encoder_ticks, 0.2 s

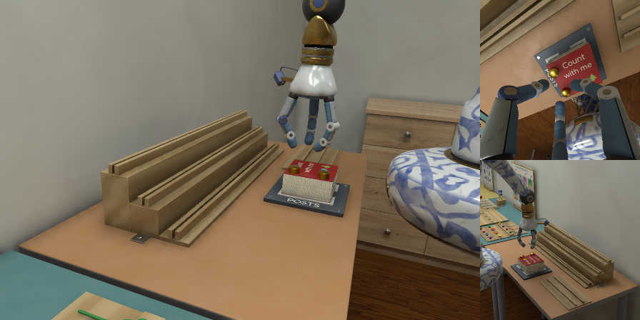R joints -29 14 -26 131 11 36 143, 388 34 128, 1 1 -100, -85 -53 -1, 39, tips 0 -28 146, 24 14 146, -24 14 146. Torso joints 498. Base. Camera 277 701 301, 34 -89 -31, -93 -37 5
1712,2203,1753,3543,2169,2461,3680,39,0,-28,146,24,14,146,-24,14,146,498,0,0,2048

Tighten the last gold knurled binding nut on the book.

1715,2124,1763,3577,2099,2493,3557,39,0,-29,146,24,13,146,-24,14,146,498,0,0,2048
